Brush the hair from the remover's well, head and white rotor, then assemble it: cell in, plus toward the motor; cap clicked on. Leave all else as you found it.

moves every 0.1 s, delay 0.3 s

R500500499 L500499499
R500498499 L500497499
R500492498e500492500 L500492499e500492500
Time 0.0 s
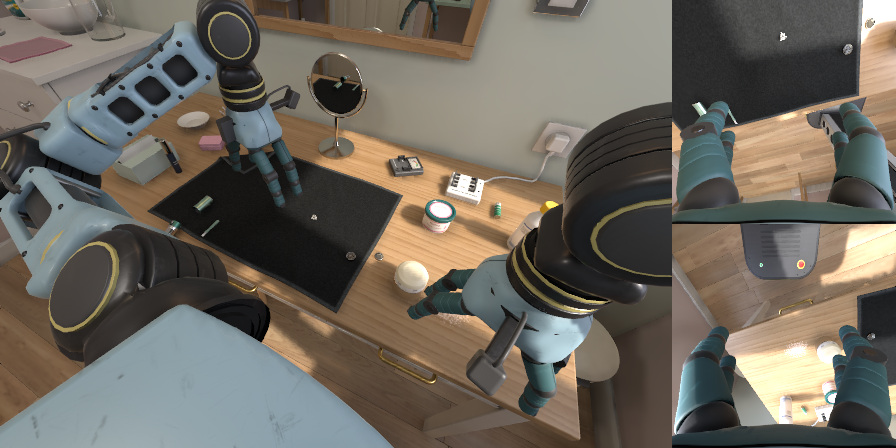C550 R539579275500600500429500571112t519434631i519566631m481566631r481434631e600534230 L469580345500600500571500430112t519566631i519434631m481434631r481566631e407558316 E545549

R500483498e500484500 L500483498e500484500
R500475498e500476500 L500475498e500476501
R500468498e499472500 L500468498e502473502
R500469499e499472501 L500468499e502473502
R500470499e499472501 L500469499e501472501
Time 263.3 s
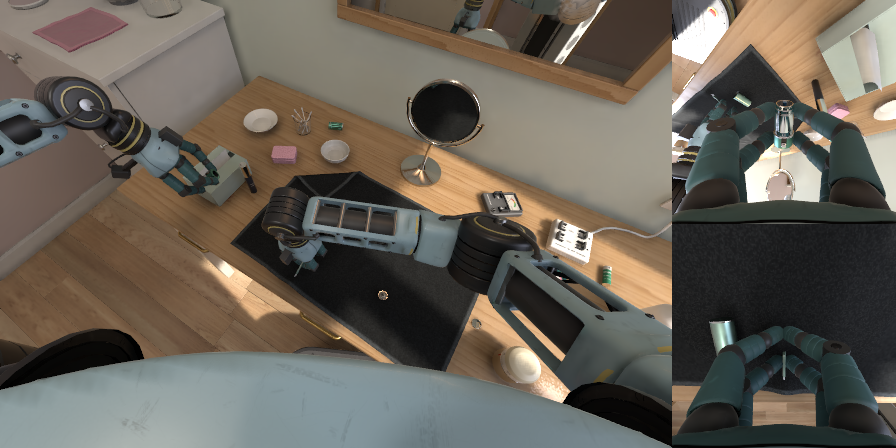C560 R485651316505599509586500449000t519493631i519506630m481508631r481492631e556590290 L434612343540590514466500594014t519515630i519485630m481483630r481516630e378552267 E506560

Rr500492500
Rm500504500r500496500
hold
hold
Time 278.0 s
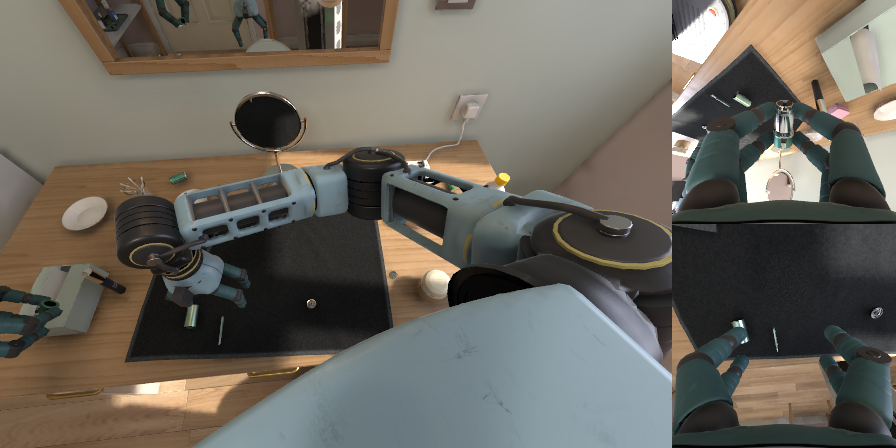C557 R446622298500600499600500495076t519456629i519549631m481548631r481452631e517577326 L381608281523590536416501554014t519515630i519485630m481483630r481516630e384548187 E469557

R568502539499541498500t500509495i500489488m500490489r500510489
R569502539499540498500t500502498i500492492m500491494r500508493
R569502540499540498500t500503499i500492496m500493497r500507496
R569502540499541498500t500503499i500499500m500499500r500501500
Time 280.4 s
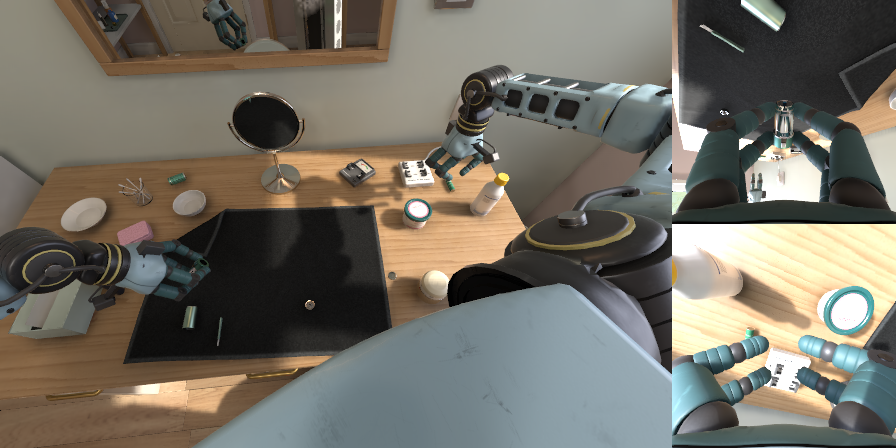C557 R572627368501600491409497459025t519479609i519520609m481521609r481479609e603548307 L432621301538588530436501577014t519515630i519485630m481483630r481516630e380555216 E469557

hold
hold
R499499498 L498500498
hold
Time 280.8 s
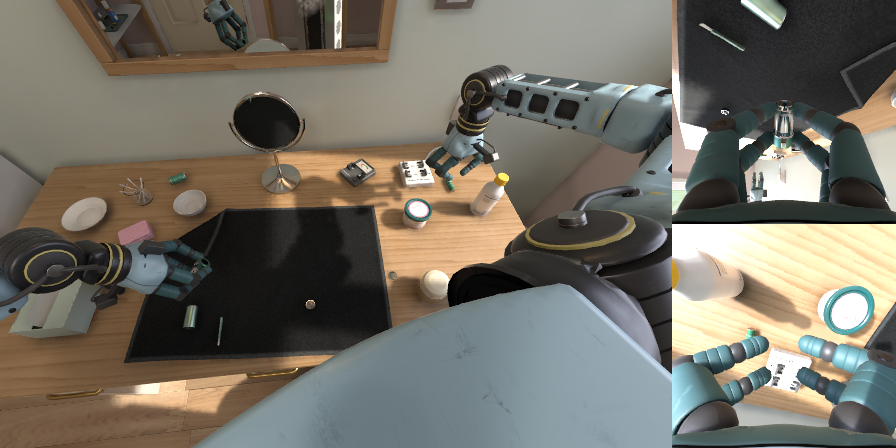C557 R572627369501600492409498459025t519479609i519520609m481521609r481479609e604548308 L432621301538587530437501578014t519515630i519485630m481483630r481516630e381556216 E469557

R499499498 L498500498
hold
hold
hold
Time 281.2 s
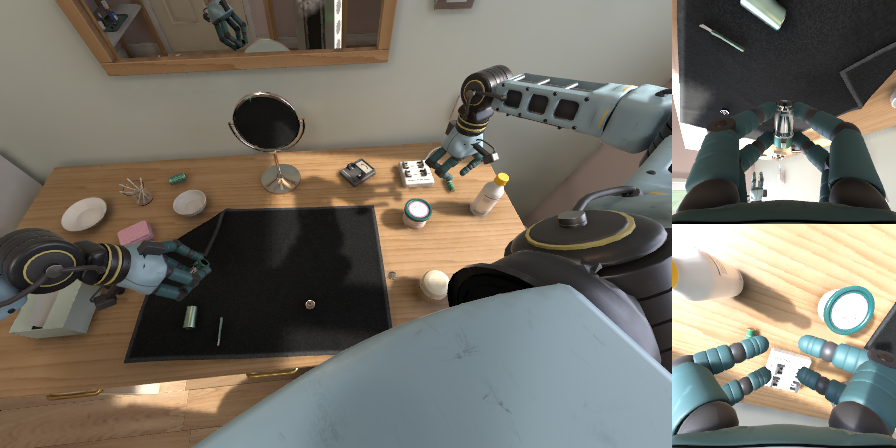C557 R572627368501600492409498459025t519479609i519520609m481521609r481479609e604548308 L432621301538587531437501578014t519515630i519485630m481483630r481516630e381556216 E469557

R521499512500513499500 L510502504501502500500
R540502523500525498500 L519504509501503499500
R544513526500527498500 L520504509501503499500
R534524519500520499500
R518528509501511499500
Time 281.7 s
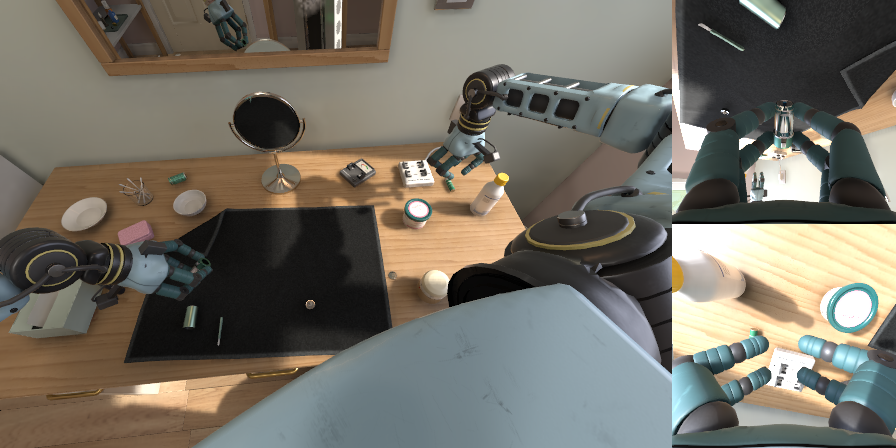C557 R575627370501600492406498465025t519479609i519520609m481521609r481480609e604548308 L433622302539587531438500578014t519515630i519485630m481483630r481516630e381556216 E469557

R508524502
R501515499
hold
hold
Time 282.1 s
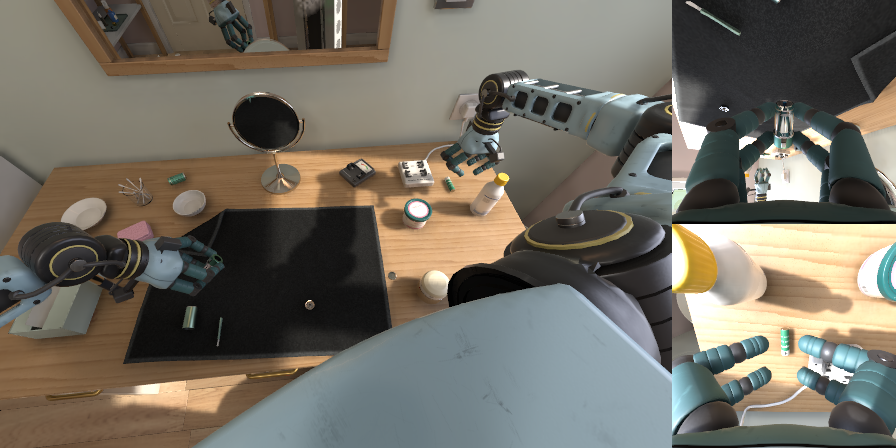C557 R585635377500600491401499487025t519479609i519520609m481521609r481480609e600554311 L437623303540587530439501579014t519515630i519485630m481483630r481516630e382557220 E469557

hold
hold
hold
R500502497500498500500m500499500
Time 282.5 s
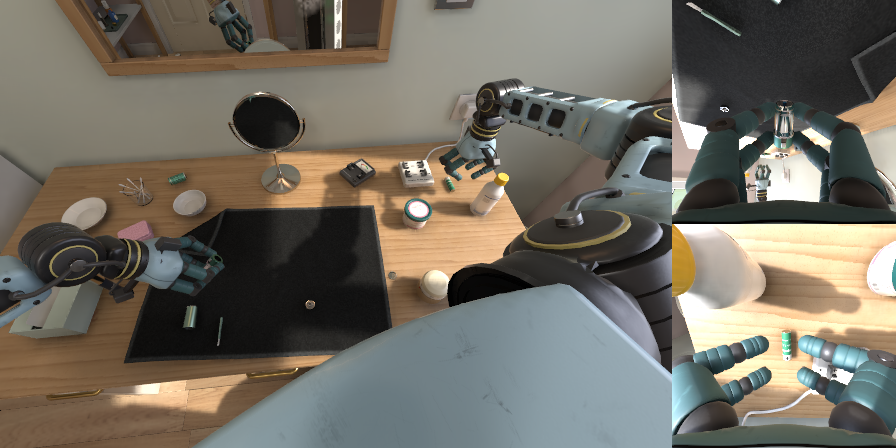C557 R586637377501600492401500487025t519479609i519520609m481521609r481480609e600555311 L437623304540587530439501579014t519515630i519485630m481483630r481516630e382557220 E469557

R500507496500496500500
R499514495500494500500
R498518494500493500500
R498521495
R499522496
R500520498
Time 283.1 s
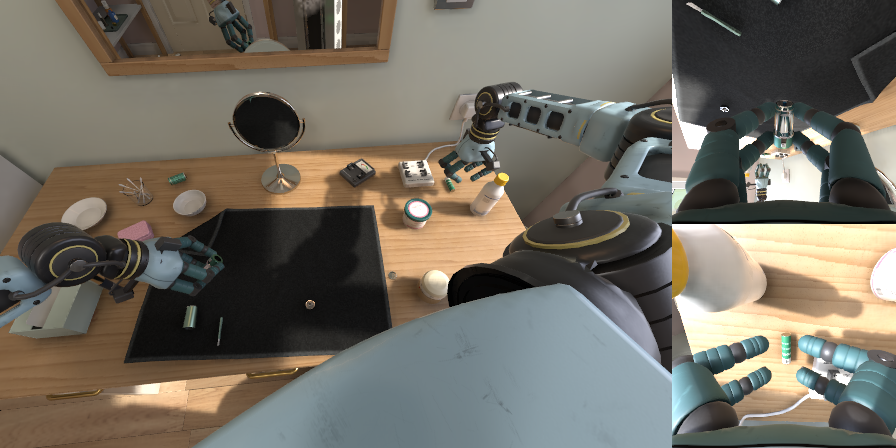C557 R585640376501600491401500483025t519479609i519520609m481520609r481480609e600556311 L437623304540586530439500579014t519515630i519485630m481483630r481516630e382557220 E469557

R500515498
R500509499
hold
hold
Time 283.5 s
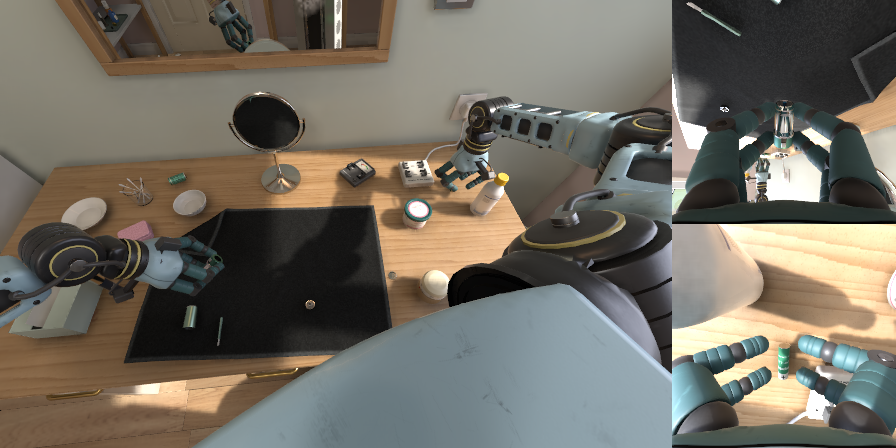C557 R585647375501600491402500480025t519479609i519520609m481520609r481480609e599559312 L437623304540586530439500579014t519515630i519485630m481483630r481516630e382557220 E469557

hold
R499503500
R499506501500499499500
R499510501
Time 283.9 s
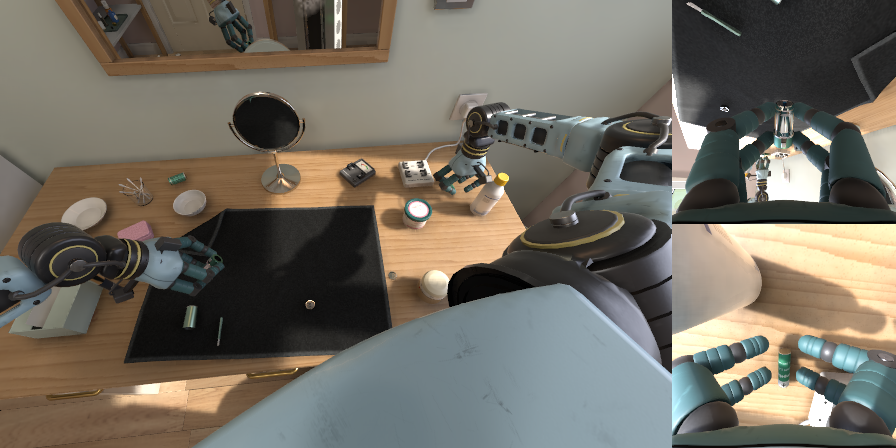C557 R585649375502600491402500480025t519479609i519520609m481520609r481480609e598560312 L437623304540586530439500579014t519515630i519485630m481483630r481516630e382557220 E469557

R499510500
R500507499
R500503499
hold
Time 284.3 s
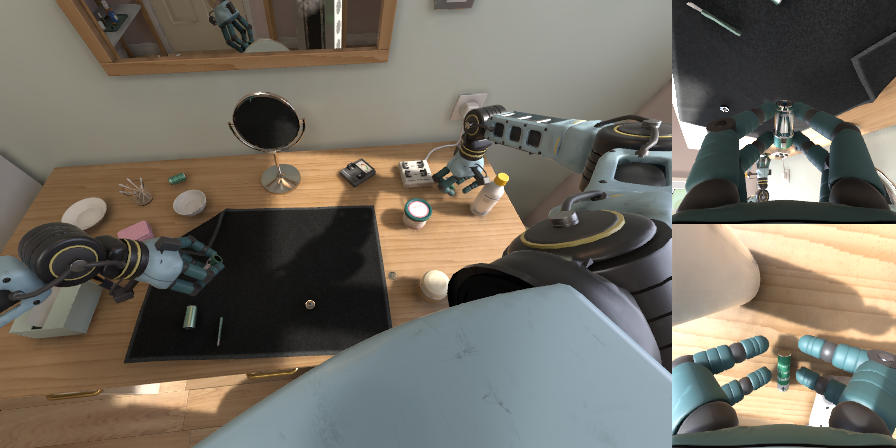C557 R585652376502600491402500479025t519479609i519520609m481520609r481480609e597562313 L437623304540586530439500579014t519515630i519485630m481483630r481516630e382557220 E469557

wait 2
R500500499
R500502499
R500504499
R499504499
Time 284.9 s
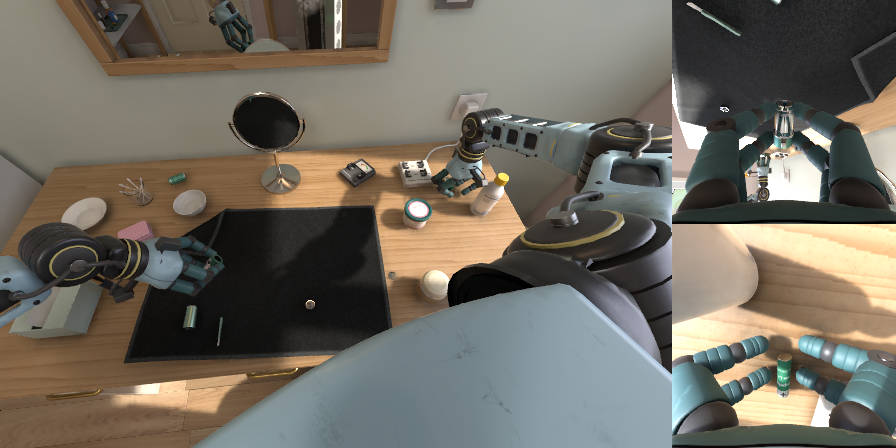C557 R585653376502600491402501479025t519479609i519520609m481520609r481480609e596563314 L437623304540586530439500579014t519515630i519485630m481483630r481516630e382557220 E469557

R500504499
R500505499
R500499499m500501501
Rr500500501
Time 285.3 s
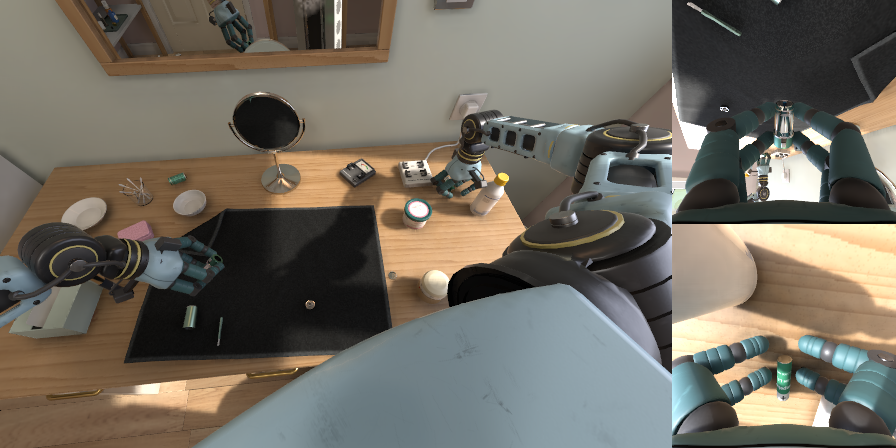C557 R585655376502600491402501479025t519479609i519520609m481520608r481480609e596564314 L437623304540586530439500579014t519515630i519485630m481483630r481516630e382557220 E469557

hold
Rr500500501
hold
Rr500500501
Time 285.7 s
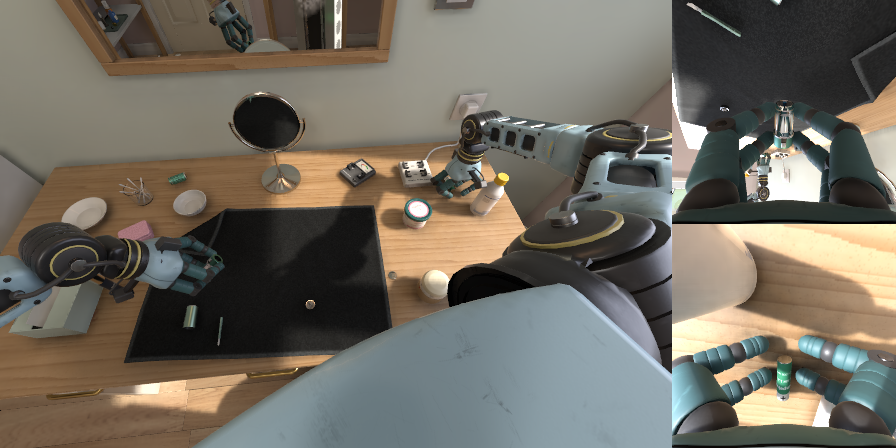C557 R585655376502600492402501479025t519479609i519520609m481520608r481480608e596564314 L437623304540586530439501579014t519515630i519485630m481483630r481516630e382557221 E469557

Rt500505501i500495500m500496501r500505501
Rt500505500r500505500
Rt500505500i500495500m500495500r500505500
Rt500505500i500495500m500495500r500505500
R500499498t500505500i500495500m500495500r500505500
Rt500505500i500495500m500495500r500505500
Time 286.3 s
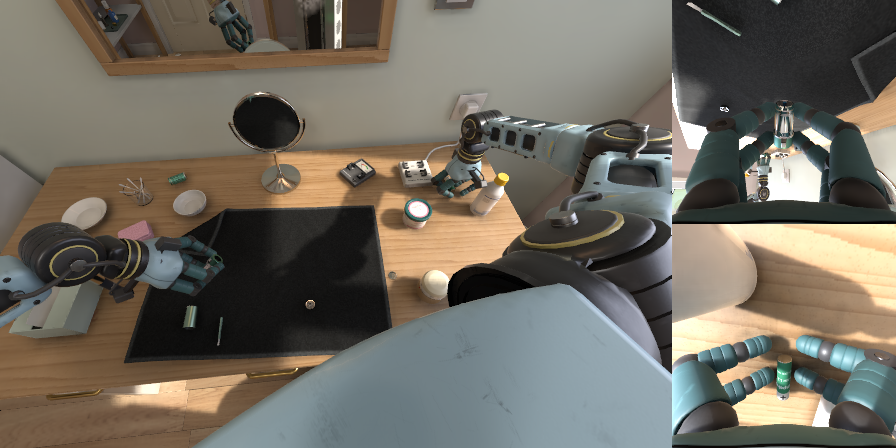C557 R585654376502600491402501479018t519483609i519517609m481517609r481483609e596564314 L437623304540586530439500579014t519515630i519485630m481483630r481516630e382557220 E469557

Rt500505500i500495500m500501500r500499500
Rt500505500i500495500
Rt500505500i500495500
Rt500501500i500499500m500499500r500501500
